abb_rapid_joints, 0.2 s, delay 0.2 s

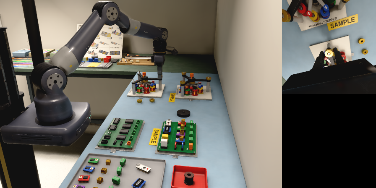R joints -47 56 51 0 73 49, 469 440 93, 1 0 -100, -3 -100 0, 33. Torso joints 512. Base. Camera 570 -952 540, -14 92 -37, 99 14 -3
MoveAbsJ [-47.1,56.2,50.9,-0.2,72.6,49.0], vmax, fine, tool0;
g_MoveTo 33.2;
Set_torso [512.2];
Set_base [0.0,0.0,0.0];

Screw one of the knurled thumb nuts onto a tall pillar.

MoveAbsJ [-47.2,56.4,50.5,-0.3,73.1,-5.7], vmax, fine, tool0;
Set_base [0.0,0.1,0.0];
